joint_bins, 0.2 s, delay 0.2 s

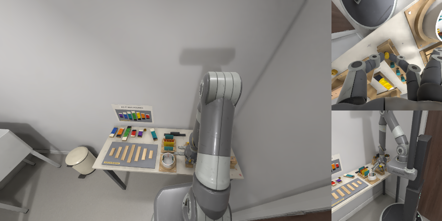R joints 12 31 -5 143 22 7 -85, 361 -88 79, 0 0 -100, 73 68 0, 10, tips 0 -17 175, 30 121 161, 0 15 178, -30 121 161. Torso joints 867. Base. Camera 23 146 922, 73 -10 -67, -13 -99 0

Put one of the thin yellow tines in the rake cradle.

118 116 118 130 121 141 129 0 128 128 127 128 124 130 128 127 127 128 124 130 128 128 128 128
